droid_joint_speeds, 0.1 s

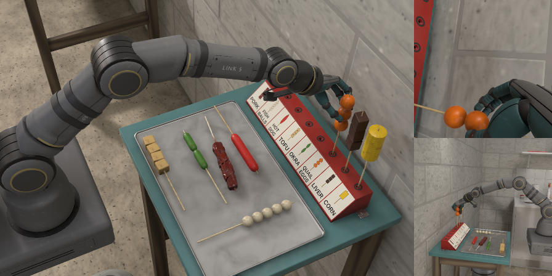R joints 5 43 -3 69 -11 15 -41, 710 -103 205, 33 -58 -75, 87 50 0, 26, tips 11 20 105, 20 58 105, 6 59 105. Torso joints 569. Base. Camera 96 -730 1099, 27 58 -77, 91 -42 0

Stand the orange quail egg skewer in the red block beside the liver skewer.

[0.00, 0.00, 0.00, 0.00, 0.00, 0.00, 0.00, 0.64, 0.000, 0.000, 0.000, 0.001, 0.011, -0.001, 0.000, 0.011, 0.000, 0.000, 0.000, 0.000, 0.00]
